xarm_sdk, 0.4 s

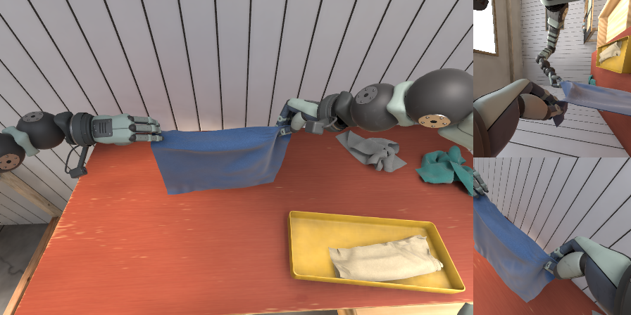R 496 -119 1178, 6 41 -91, 95 25 17, 0, tips 12 38 103, 19 43 106, 3 38 106, -11 38 102. L 496 152 1179, 47 -68 -57, 41 74 -54, 0, tips 14 -33 105, 18 -45 106, 3 -39 105, -11 -39 103. Base. Head -3 50. Camera 136 -3 1530, 64 -3 -77, -5 -100 0
right.set_servo_cartesian([495.8, -118.8, 1178.0, 169.5, -22.0, 108.6])
right.set_gripper_position(0)
right.move_thumb(12.4, 38.1, 102.8)
right.move_index(18.9, 42.6, 105.6)
right.move_middle(2.9, 38.3, 105.7)
right.move_ring(-10.7, 38.3, 102.3)
left.set_servo_cartesian([496.5, 152.3, 1178.9, -136.6, 38.6, -178.9])
left.set_gripper_position(0)
left.move_thumb(14.0, -33.1, 105.4)
left.move_index(18.2, -45.1, 106.3)
left.move_middle(3.2, -39.1, 104.8)
left.move_ring(-10.8, -38.5, 102.5)
base.move(0.0, 0.0, 0.0)
head.move(-2.9, 50.0)

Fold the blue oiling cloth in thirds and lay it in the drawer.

right.set_servo_cartesian([494.2, -119.1, 1179.0, 169.3, -21.9, 108.6])
right.move_thumb(18.6, 70.9, 79.6)
right.move_index(14.5, 18.3, 91.5)
right.move_middle(5.1, 25.9, 96.9)
right.move_ring(-10.7, 38.2, 102.3)
left.set_servo_cartesian([494.9, 152.2, 1179.8, -136.6, 38.7, -178.8])
left.move_thumb(19.6, -75.6, 76.9)
left.move_index(14.7, -16.7, 90.0)
left.move_middle(4.7, -28.2, 97.4)
left.move_ring(-10.8, -38.9, 102.1)
base.move(-91.2, -3.6, -0.2)
